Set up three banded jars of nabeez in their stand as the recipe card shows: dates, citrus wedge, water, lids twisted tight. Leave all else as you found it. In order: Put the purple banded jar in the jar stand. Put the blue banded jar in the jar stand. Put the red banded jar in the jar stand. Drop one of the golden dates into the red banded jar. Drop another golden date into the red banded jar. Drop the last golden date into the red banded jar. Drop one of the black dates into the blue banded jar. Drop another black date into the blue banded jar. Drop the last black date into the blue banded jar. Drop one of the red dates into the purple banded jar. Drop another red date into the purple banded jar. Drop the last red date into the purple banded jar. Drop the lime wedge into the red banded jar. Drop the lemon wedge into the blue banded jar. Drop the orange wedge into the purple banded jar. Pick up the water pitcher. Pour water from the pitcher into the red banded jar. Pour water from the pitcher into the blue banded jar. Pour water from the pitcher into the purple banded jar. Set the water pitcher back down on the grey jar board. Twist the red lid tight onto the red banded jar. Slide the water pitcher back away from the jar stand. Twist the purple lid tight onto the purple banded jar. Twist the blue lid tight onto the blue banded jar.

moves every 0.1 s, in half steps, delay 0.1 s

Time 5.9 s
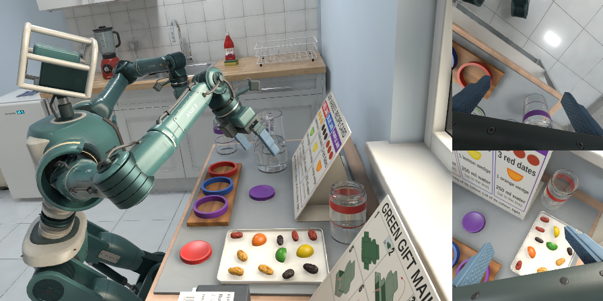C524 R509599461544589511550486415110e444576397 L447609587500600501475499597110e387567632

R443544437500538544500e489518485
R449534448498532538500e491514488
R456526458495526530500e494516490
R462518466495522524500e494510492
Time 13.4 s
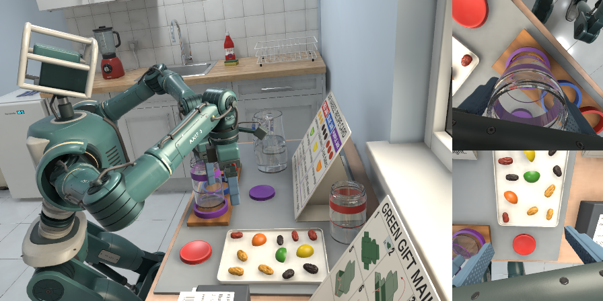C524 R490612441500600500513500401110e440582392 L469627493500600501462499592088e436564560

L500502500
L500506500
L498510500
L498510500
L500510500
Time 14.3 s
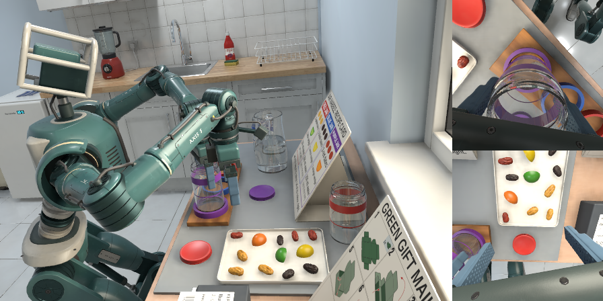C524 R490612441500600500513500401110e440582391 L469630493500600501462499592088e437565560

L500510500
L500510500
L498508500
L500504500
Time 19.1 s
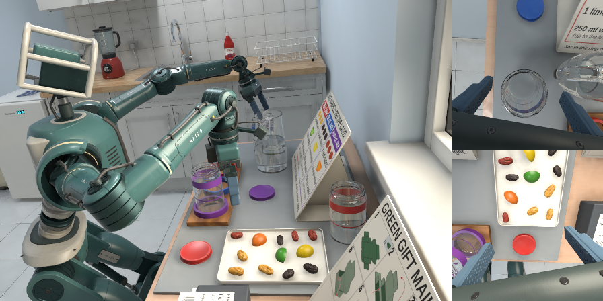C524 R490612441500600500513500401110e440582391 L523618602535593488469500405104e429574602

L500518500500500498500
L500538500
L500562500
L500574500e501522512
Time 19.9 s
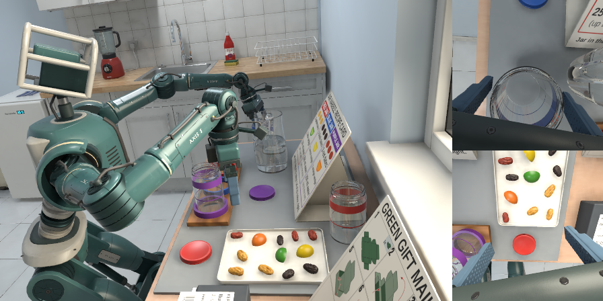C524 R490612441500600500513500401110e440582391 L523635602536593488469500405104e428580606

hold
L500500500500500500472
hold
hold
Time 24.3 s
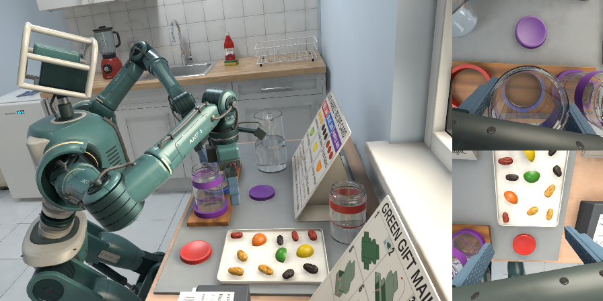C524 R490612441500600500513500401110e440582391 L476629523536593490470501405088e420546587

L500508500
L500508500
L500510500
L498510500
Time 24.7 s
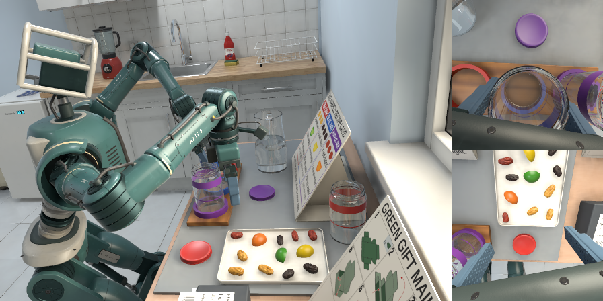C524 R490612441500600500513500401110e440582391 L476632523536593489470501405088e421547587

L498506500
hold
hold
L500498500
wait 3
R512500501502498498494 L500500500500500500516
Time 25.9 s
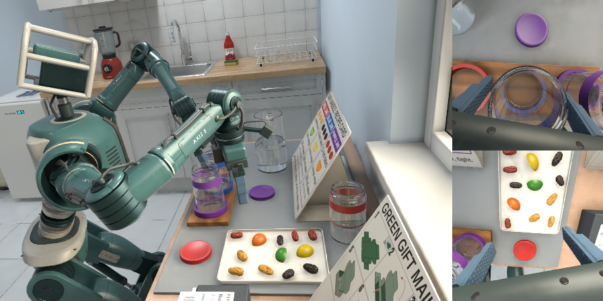C524 R496613442504600502518501402104e442582393 L476631523536593489470501405104e421547587

R611510513511474475500 L500416502500500500506
R615510514511474475500e532498530 L502408508
R617510514511474475500e530498533 L507416520498500498500
R617512514511474473500 L516442545495502488500
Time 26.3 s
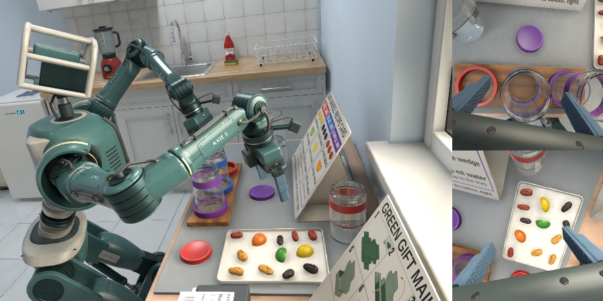C524 R518615444519598511535504407104e448583398 L476616524536593489470501405110e416544590

R615512514513474473500 L527468569493502478500
R615510516513474473500 L532490587491502472500
R611508517511474473500 L537500596489502473500
R595508513509478478500 L537502600489504473500e452536582
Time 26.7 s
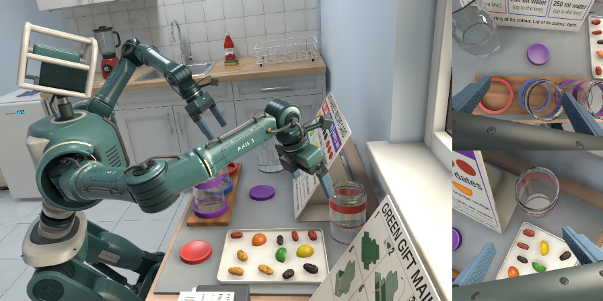C524 R542618447532591524553504415104e456585408 L481607537548586484468500405110e408545603

R575506510507482482500 L537502602491504472500e450542577
R546502506505490488500 L535502600491502472500e452548572
R524500503502496494500 L535502600489502473500
L537500600489502471500e455576570
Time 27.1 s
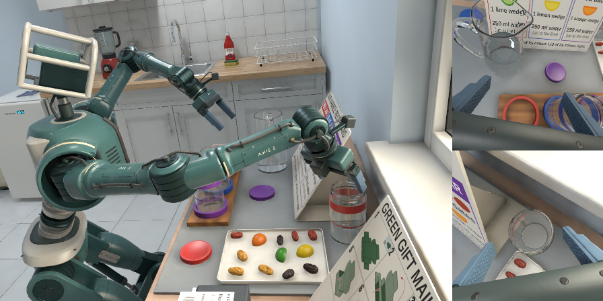C524 R558619449540585534564500423104e464587420 L490608561565572476466499406110e396557623

L537502602491502470500e459582562
L537502602491502472500e460572548
L535498600491502472500
L533498597491502472500
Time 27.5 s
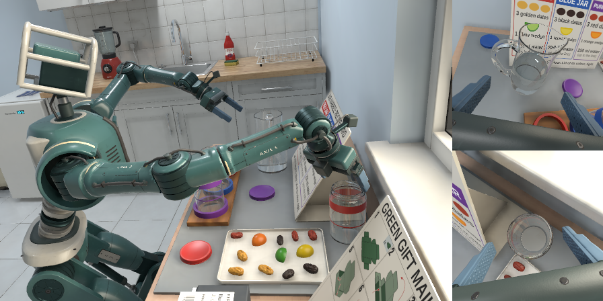C524 R559619449540585534564500423104e464587420 L497608579576557470464499407110e389569632

L531500593491502474500
L526500575493502478500
L519500553495502484500
L511498529498502490500
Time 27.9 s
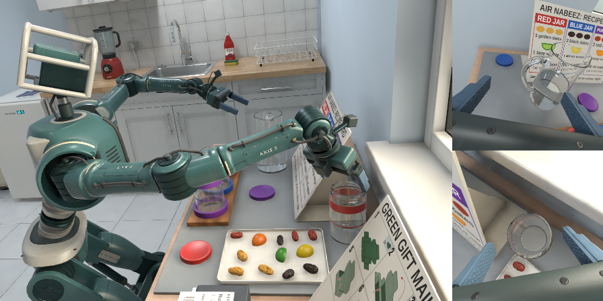C524 R559619449540585534564500423104e464587420 L503608598584541465462499408110e384582637

L505498518
L502500508500500498500
hold
hold
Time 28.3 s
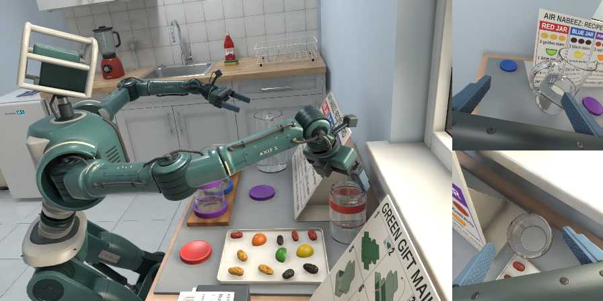C524 R559619449540585534564500423104e464587420 L505607602586536463461499408110e384586638

hold
hold
R510516507500498500500
R519536515
R523560521
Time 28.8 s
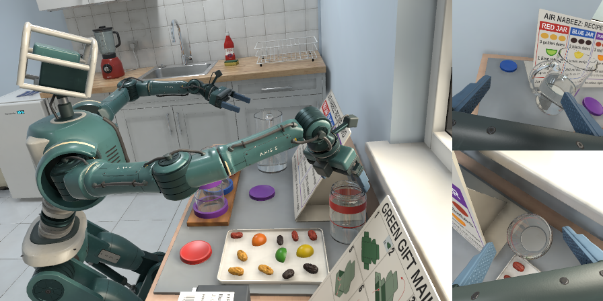C524 R560620450540585534564500424104e465587421 L505607602586536463461499408110e384586638

R523572517
R517568511
R508554506502500498500
R502528500
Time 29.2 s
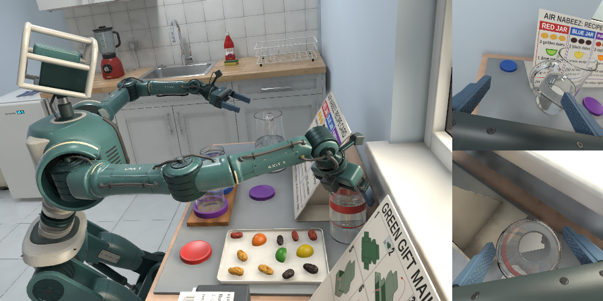C524 R564633453540585534565500424104e468593428 L505607602586536463461499408110e384586638

hold
hold
R500500500500500500472
hold
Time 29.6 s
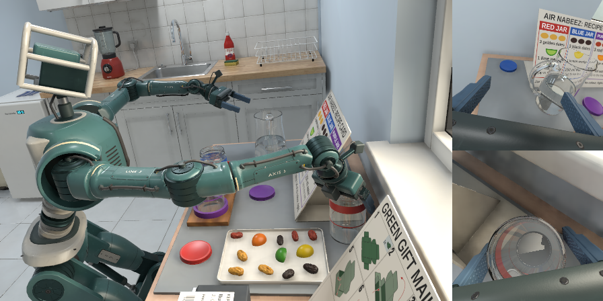C524 R564637453541585535565500424104e467595427 L505607602586536463461499408110e384586638

hold
hold
hold
hold
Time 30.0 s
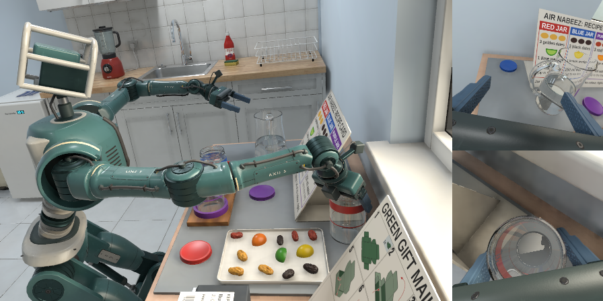C524 R564637453541585535565500424088e467595427 L505607602586536463461499408110e384586638

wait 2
R498482500
R494462498e494474490
R482446499500500500500
R468444500
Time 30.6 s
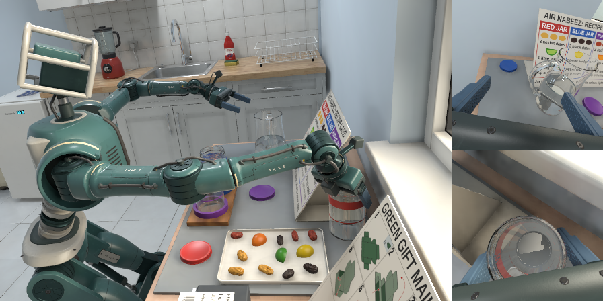C524 R564632453541585534565500424088e467593426 L505608602586536463461499408110e384587638

R446462505
R426480510
R409494513
R397496517
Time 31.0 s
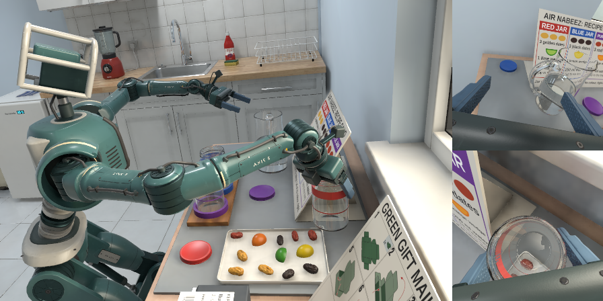C524 R551626455541585534565500424088e460590413 L505607602586536463461499408110e384587638

R393500525
R398498537
R406498553500504500500e468494468
R415498564500512500500e483488485
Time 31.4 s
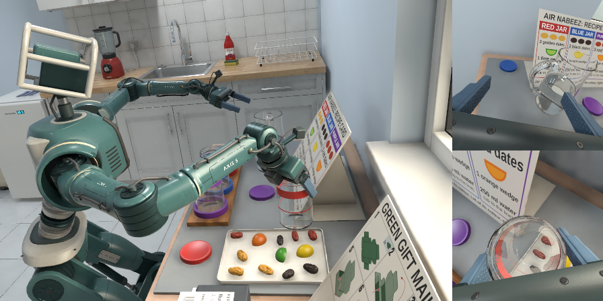C524 R530626461541585534564500424088e449591398 L505607602586536463461499408110e384587638

R424498578500516500500e502486504
R434498585500516502500e519486521
R443498593500514502500
R449498595500516500500
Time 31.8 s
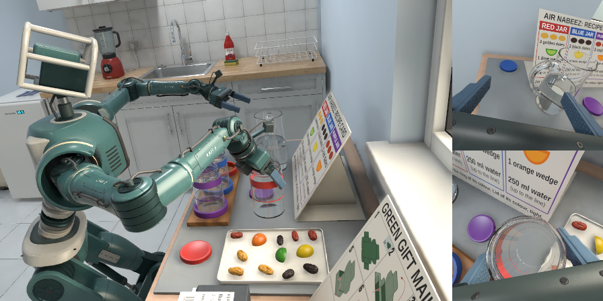C524 R514626477544585529556500417088e449588398 L505607602586536463461499408110e384586638

R457498598502516500500
R465498600502516500500
R475500603500516502500e550474590
R487498607500516500500
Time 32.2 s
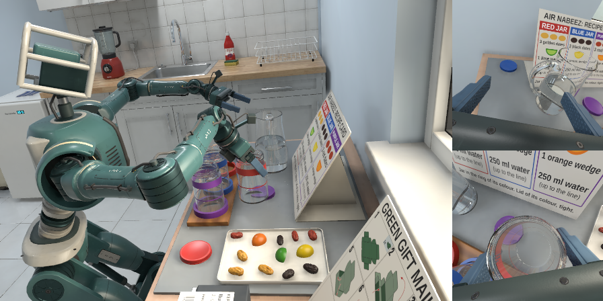C524 R506626498547585524546500411088e458585410 L505607602586536463461499408110e384586638

R497498606500516500500
R503498606502516500500
R503498606502516500500
R501496608500514500500e516488619
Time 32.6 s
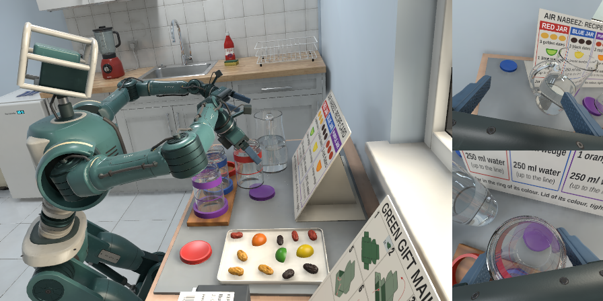C524 R506626521549585518535500406088e468581433 L505607602586536463461499408110e384586638

R487498603500514500500e506486616
R467498598500512500500e497490606
R442498585e491490593
R424496574502502500500
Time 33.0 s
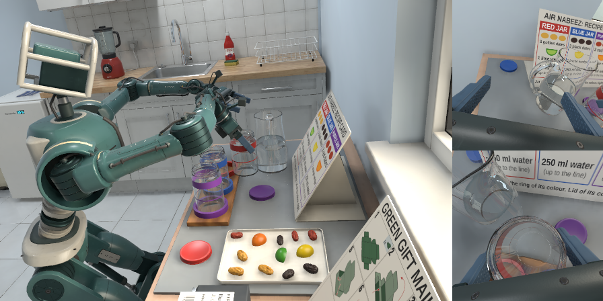C524 R502626542551585513525500403088e469579457 L505608602586536463461499408110e384586638

R417498558
R420498548
R438498535
R459498522
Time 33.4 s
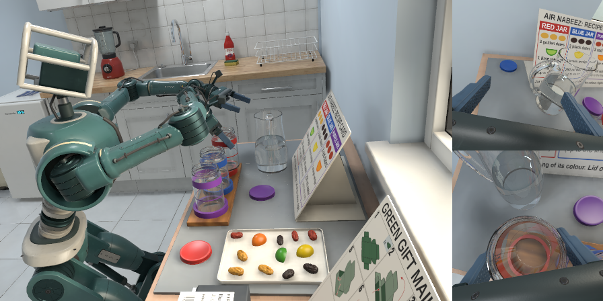C524 R485626554551585513525500403088e467578471 L505607602586536463461499408110e384586638

R480500509
hold
R500498500
hold
hold
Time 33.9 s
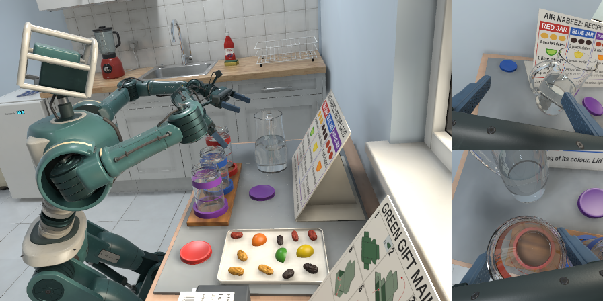C524 R482626556551585513525500403088e466578475 L505607602586536463461499408110e384586638

R500502500
R502506502
R502508502
R502508500
R500510498
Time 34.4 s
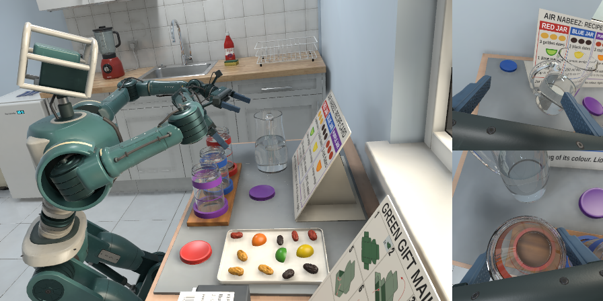C524 R482627556551585513525500403088e466578475 L505607602586536463461499408110e384586638

R500510498
R500510500
R500510500
R498510500
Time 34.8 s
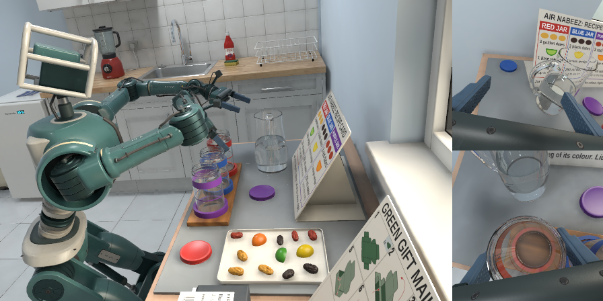C524 R482630556551585513525500403088e466580475 L505607602586536463461499408110e384586638

R498510500
R500510500
R500510500
R500506500e498496504
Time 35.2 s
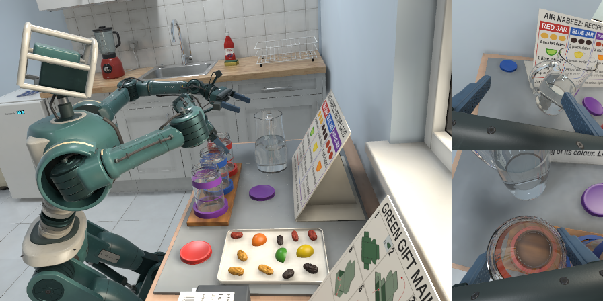C524 R482632556551585514525500403088e466581475 L505607602586536463461499408110e384586638

hold
R500498500
hold
R500498500500500500500
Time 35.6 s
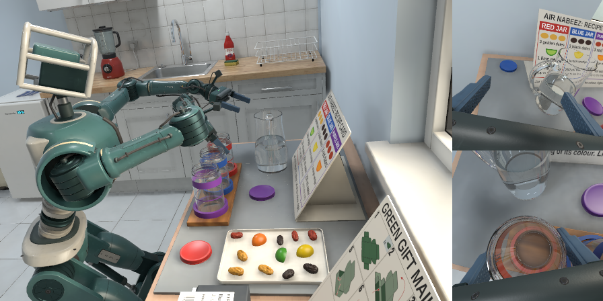C524 R482632556551585513525500403088e466580475 L505607602586536463461499408110e384586638

hold
hold
hold
R500500500500500500516
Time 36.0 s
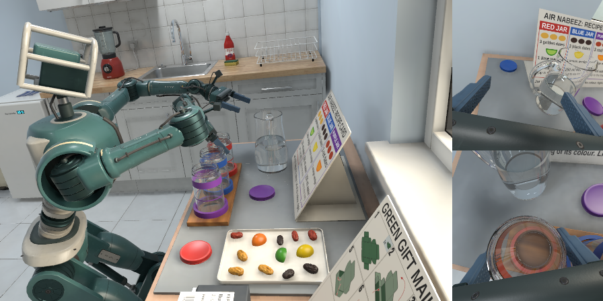C524 R482632556551585513525500403088e466580475 L505607602586536463461499408110e384586638

hold
hold
hold
R500492500
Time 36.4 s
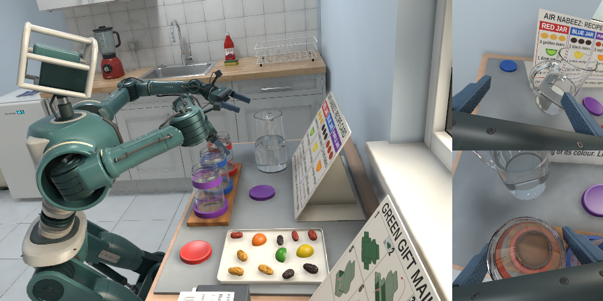C524 R482632556551585513525500403104e466580475 L505607602586536463461499408110e384586638

R500476500
R500450500
R500424500
R500410496500500500460
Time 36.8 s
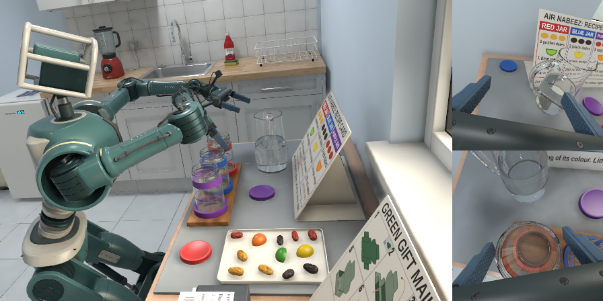C524 R482625556551585513525500403104e466578475 L505607602586536463461499408110e384586638

R501414486500502500460
R502438464500504504460
R503470436498508508460
R504494412498512510460
